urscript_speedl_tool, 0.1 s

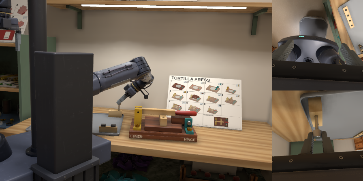R -88 337 1489, -71 70 2, -2 0 -100, 19. L -530 32 1021, 0 100 0, 61 0 79, 110. Base. Camera 436, 1 17 98, 100 -4 0

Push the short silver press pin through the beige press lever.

speedl(in_tool([0.000, 0.000, 0.000, 0.00, 0.00, 0.00]), a=5) # right
rq_move(254) # right
speedl(in_tool([0.000, 0.000, 0.000, 0.00, 0.00, 0.00]), a=5) # left
rq_move(0) # left
set_base([0.000, 0.000, 0.00])
